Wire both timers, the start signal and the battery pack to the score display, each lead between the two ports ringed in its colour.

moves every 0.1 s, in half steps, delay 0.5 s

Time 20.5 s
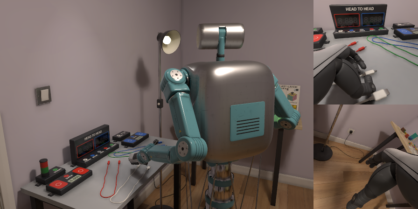C514 R625670650500600500462500593096t515488623i521606624m504606625e674602570 L473662563521576561595500468009t517471606i518435607m506457575e529602472

L502510499497500499500
hold
Li499500501
L502508499t499498501i500502501
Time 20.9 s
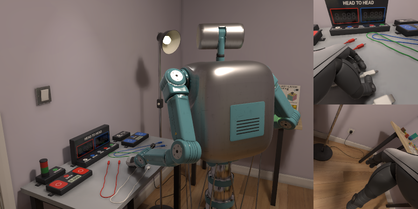C514 R625670650500600500462500593096t515488623i521606624m504606625e674602570 L471668566520577561595500468009t518470606i518435607m506457575e525605476

L502502499t499495501i500504501
L503498498
L502498499i500505500
Li500505500
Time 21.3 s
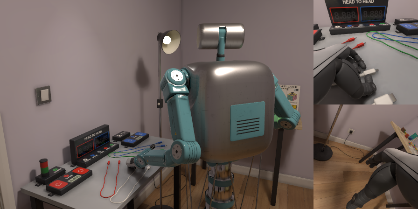C514 R625670650500600500462500593096t515488623i521606624m504606625e674602570 L471668566520577561595500468009t518470606i518436607m506457575e525605476

Lt500498499i501505500
Lt500498498i501504498m500500499
Lt502487492i503514492m500500497
Lt502481489i503518488
Lt502485492i503514491m500500497
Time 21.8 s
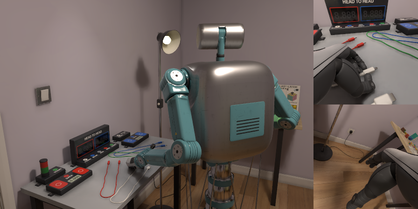C514 R625670650500600500462500593096t515488623i521606624m504606625e674602570 L471668565521577560595500468002t518466607i518440608m506457574e526605476

Lt501488494i502512493m500500497
Lm500500497
Lm500500497
hold
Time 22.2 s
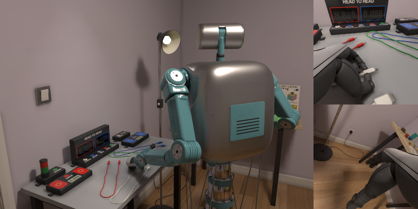C514 R625670650500600500462500593096t515488623i521606624m504606625e674602570 L471668565521577560595500468001t518466606i518443608m506457573e526605476

Lm500500497
hold
Lt501491495i502509495
Lt500497498i500503498m500500501
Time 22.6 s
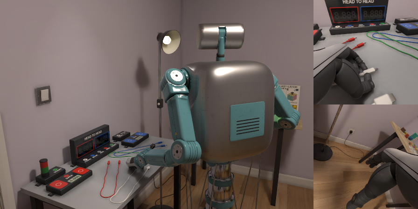C514 R625670650500600500462500593096t515488623i521606624m504606625e674602570 L471668565521577560595500468001t518465606i518443608m506457568e526605476

Lt500501500i500499500m500500502
L501502502t500502500
Lt500502500i500498500
Lt500503501i499497500
Lt500504500i499496500
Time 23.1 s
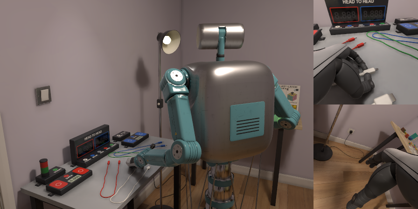C514 R625670650500600500462500593096t515488623i521606624m504606625e674602570 L471668565521577560595500468001t518465606i519443608m506457566e526605476

hold
Li500497500
Lt500497500i500502500m500500507
Lt500495500i501505500
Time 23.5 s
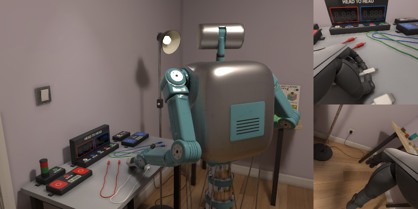C514 R625670650500600500462500593096t515488623i521606624m504606625e674602570 L471668566521577560595500468004t518468606i518441608m506457568e526605476

hold
Lt500496500i501505500
Lt500499500i499500500
Lt500492496i501509495m500500499
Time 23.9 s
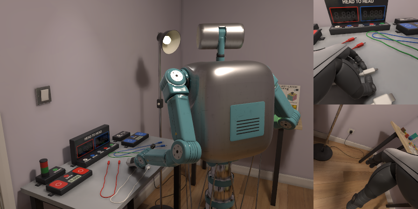C514 R625670650500600500462500593096t515488623i521606624m504606625e674602570 L471668566521577560595500468008t518470606i518438608m506457569e526605476

Lt502482489i504518488m500500497
Lt503476483i506524482
Lt503479486i505521485m500500497
Lt502482489i504518488m500500497
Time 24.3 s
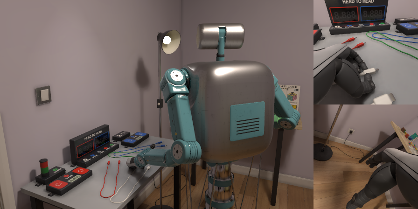C514 R625670650500600500462500593096t515488623i521606624m504606625e674602570 L471668565521577560595500468002t518466607i519442608m506457574e526605476

Lt501486492i503515491m500500497
Lt501489493i503513492m500500497
Lm500500497
Lt501486492i503515491m500500497
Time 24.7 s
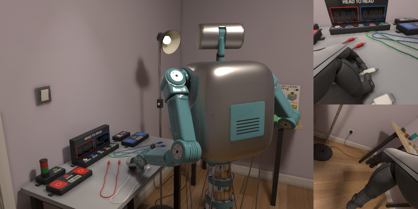C514 R625670650500600500462500593096t515488623i521606624m504606625e674602570 L471668565521577560595500468001t518465606i518443608m507457571e526605476

Lt501488494i503512493m500500497
Lt501487493i503513492m500500497
Lm500499498
hold
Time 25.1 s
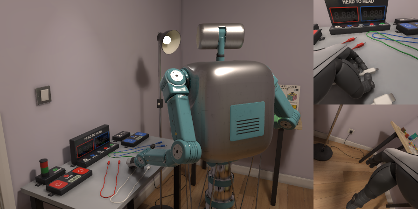C514 R625670650500600500462500593096t515488623i521606624m504606625e674602570 L471668566521577560595500468001t518466606i518443608m507457567e526605476

Lt501484491i503516490m500499499
Lt501488493i503512492m500499499
Lt501491495i502509495
Lt500497499i501503499
L500502500t500501500i500499500m500501501
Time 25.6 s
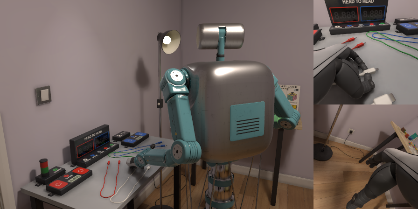C514 R625670650500600500462500593096t515488623i521606624m504606625e674602570 L471668566521577560595500468001t518466606i518443608m507456563e526605476

Lt500502500
L500502500t500502500i499498500
Lt500503500i499497500
Lt500504500i499495500
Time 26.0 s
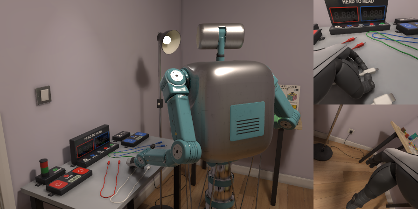C514 R625670650500600500462500593096t515488623i521606624m504606625e674602570 L471668565521577560595500468002t518466606i519443608m507455562e526605476

Li499495501
Lt500503500i499495501
Lt499498500i500501501m500501511
Lt499495500i500504501
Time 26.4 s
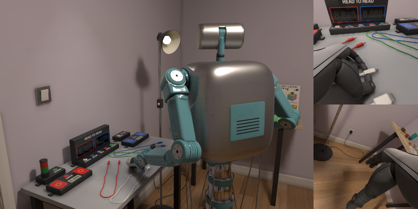C514 R625670650500600500462500593096t515488623i521606624m504606625e674602570 L471668566521577560595500468005t518469606i518442608m507456563e526605476

hold
Lt500495500i501505500
Li501505500
Lt500497498i501505498
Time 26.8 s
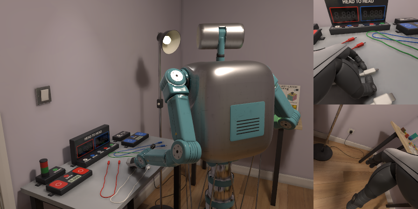C514 R625670650500600500462500593096t515488623i521606624m504606625e674602570 L471668565521577560595500468009t518472606i518439607m507457566e526605476

Lt501487492i502514491m500500498
Lt503477485i505522483m500500497
Lt503474483i505524481m500500497
Lt503476484i504523482m500500497
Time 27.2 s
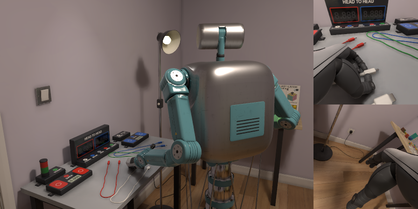C514 R625670650500600500462500593096t515488623i521606624m504606625e674602570 L471668565520577560595500468002t518467607i519443609m507457574e526605476

Lt503475484m500500497
Lt504474482i506524480m500500497
Lm500500497
L499502498m500500497
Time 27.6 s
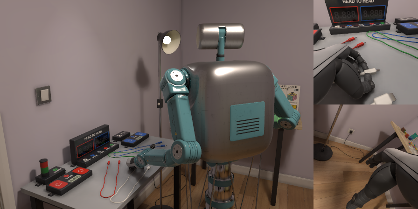C514 R625670650500600500462500593096t515488623i521606624m504606625e674602570 L471668565521577560595500468001t518466606i519444609m507457572e526605476

L499494498
L497484499499502503500m500500497
L490464503494510513500t502476483i506523481
L483448503487518522500t502479487i505521485m500500497
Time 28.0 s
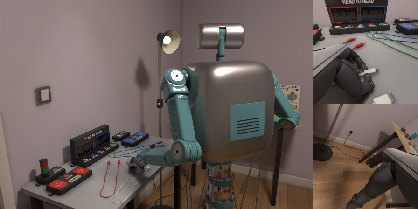C514 R625670650500600500462500593096t515488623i521606624m504606625e674602570 L471668566521577560595500468001t518466607i519444609m507457568e526605476

L473444505485522525500t501483489i504517488m500500497e463490480
L465448507484522528500t500487492i503514491m500499498e438486474
L459452509486522527500t500487493
L453456507486522527500m500498500
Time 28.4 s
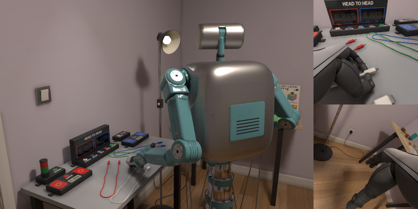C514 R625670650500600500462500593096t515488623i521606624m504606625e674602570 L470664566519579558593503465001t519466607i518444609m507457564e526604475

L449460508486522527500
L450464509486522527500
L447470509483520526500
L444472508484520528500
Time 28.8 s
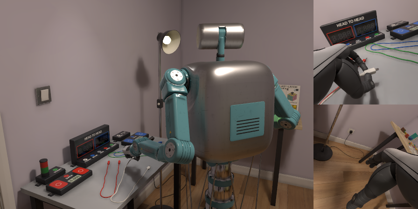C514 R625670650500600500462500593096t515488623i521606624m504606625e674602570 L463653566511588546584516449001t518466607i519444609m507456562e515602471

L442476509486522527500
L443478511486522527500
L443480511485520525500
L442482509485520525500
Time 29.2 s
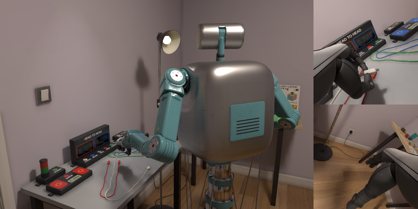C514 R625670650500600500462500593096t515488623i521606624m504606625e674602570 L451645568499594534571525434002t518466607i519444609m507454562e499598470

L441486510484522528500
L441488510484522528500
L441492510486522527500
L441494510486522527500
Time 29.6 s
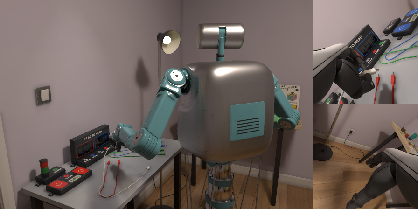C514 R625670650500600500462500593096t515488623i521606624m504606625e674602570 L438641569484596525553529421002t518466607i519444609m507454562e484592471

L441496510484520528500
L442500512484520528500
L440506513485522525500
L440510513485522525500
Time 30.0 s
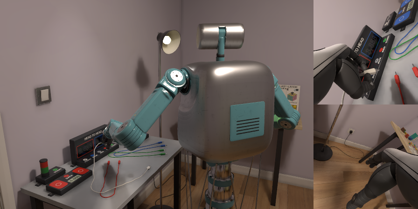C514 R625670650500600500462500593096t515488623i521606624m504606625e674602570 L424638571468593518533529410002t518466607i519444609m507454562e470584474

L443516513486520527500
L447524513486520527500
L452534510484522528500t501486492m500500501
L461540509483522526500t501483490i503517488
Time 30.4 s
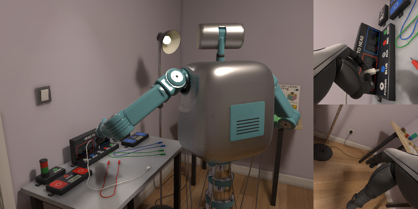C514 R625670650500600500462500593096t515488623i521606624m504606625e674602570 L411638574452587514512522403002t518466607i519444609m507454562e459576480

L476542507485522525500t502481488i504519486
L489538504487520524500t502479486i504521484
L497528502491512517500t502479487
L498516501t502483490i503517488m500500499
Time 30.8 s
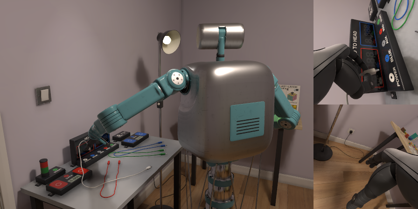C514 R625670650500600500462500593096t515488623i521606624m504606625e674602570 L398643576437577514493512401002t518466607i519444609m507454562e453574489

L500508500t501487493i502514491
Lt501488493
hold
hold
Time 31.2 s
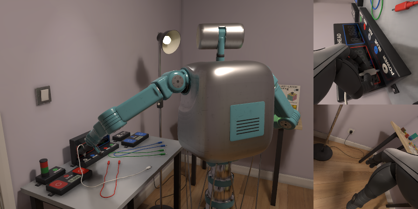C514 R625670650500600500462500593096t515488623i521606624m504606625e674602570 L394650578427567516479500402002t518466607i519444609m507454563e454579494

hold
hold
hold
hold
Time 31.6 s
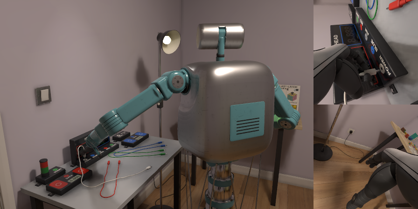C514 R625670650500600500462500593096t515488623i521606624m504606625e674602570 L394651578427567516478500402002t517466606i520444609m507454562e454580495

L499504498508500498500
L497506499515500493500
L498510501511502496500
L499510503
L500512500
L502510499
L501508497t503488494i501513491m500500501
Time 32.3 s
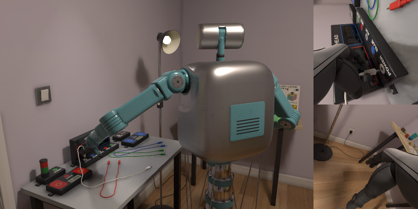C514 R625670650500600500462500593096t515488623i521606624m504606625e674602570 L394652577428567518479504402002t517466606i520444609m507454562e455581494

Lt504485492i502516489
Lt504483490i503518487
Lt504480488i504520485
Lt504477486i505522483
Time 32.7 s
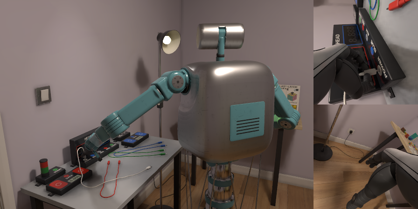C514 R625670650500600500462500593096t515488623i521606624m504606625e674602570 L394654578429567522478508403001t517466606i520444609m507454562e456583495

Lt504475484i506523481
L500504500506498499500t504474482i506524480
L500508500512498497500
L502510499514500496500
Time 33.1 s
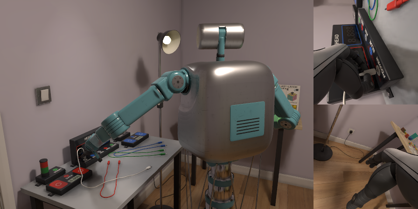C514 R625670650500600500462500593096t515488623i521606624m504606625e674602570 L394654578429567521478507403002t518466607i518444609m507454563e456583495

L501512497514500496500
L502516499511500496500
L502518499
L503520501
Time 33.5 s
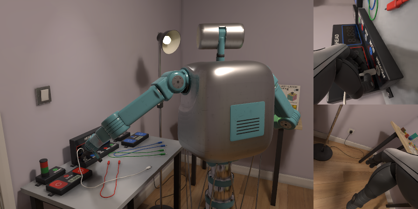C514 R625670650500600500462500593096t515488623i521606624m504606625e674602570 L394654578429567523479511403002t517466607i519444609m507454563e457585495

L501516502
L503516501
L501516502500500500500
L501518502
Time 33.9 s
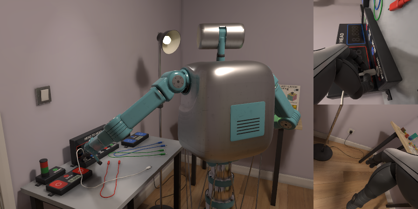C514 R625670650500600500462500593096t515488623i521606624m504606625e674602570 L394655577431566529479520404002t516466606i518444609m507454563e459587495

L501520502
hold
L503520501
hold
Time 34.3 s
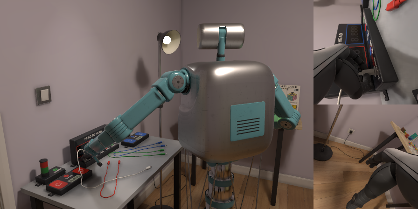C514 R625670650500600500462500593096t515488623i521606624m504606625e674602570 L394656577431566529479520404001t516465606i518443609m507454563e459588496

hold
L502512503491500501500t505477485i506524480
L502506503485500502500t505481488i505521484m500500499
L500500504483500503500t504484491i504518487
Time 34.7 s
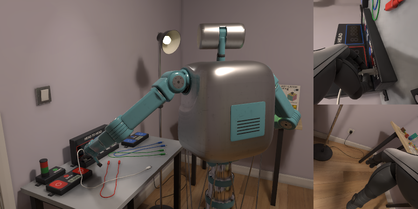C514 R625670649500600500462500593096t515488623i521606624m504606625e674602570 L394656577431566529478520404001t515465605i518443609m507454563e459588496

L499498503488500503500t503487493i503515490
L499496503494500501500t503489494i503513491
Lt502490494i502512492
L501498502498500501500t501494497i501508495
Lt501495497i501507496
